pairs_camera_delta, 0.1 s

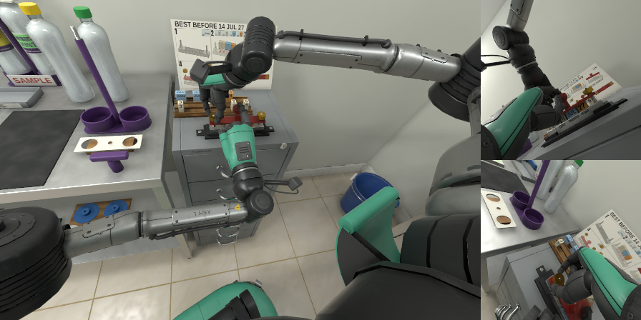R -72 -118 484, -11 63 77, -65 -63 42, 13, tips 16 27 125, 15 66 126, 6 45 70, -10 41 63, -21 41 56. L -12 -80 497, -26 -39 88, 4 91 41, 0, tips 32 -78 94, 29 -110 122, 6 -40 64, -10 -37 59, -22 -38 55. Base. Head -31 40. Camera 1223, 10 -64 -76

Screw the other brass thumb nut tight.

R: position x=+0 y=+0 z=+1 rotation rx=-0.1 ry=+0.1 rz=+0.0 grip=+3 thumb thumb_x=-8 thumb_y=-2 thumb_z=+0 index index_x=+7 index_y=+0 index_z=+0 middle middle_x=+0 middle_y=+0 middle_z=+0 ring ring_x=+0 ring_y=+0 ring_z=+0 little little_x=+0 little_y=+0 little_z=+0 | L: position x=-2 y=+5 z=+7 rotation rx=-1.4 ry=-0.3 rz=+0.1 thumb thumb_x=+0 thumb_y=+0 thumb_z=+0 index index_x=-3 index_y=+25 index_z=+4 middle middle_x=+0 middle_y=+0 middle_z=+0 ring ring_x=+0 ring_y=+0 ring_z=+0 little little_x=+0 little_y=+0 little_z=+1 | base forward=+0 left=+0 turn_left=+0.0 | head pan=+0.1 tilt=+0.0
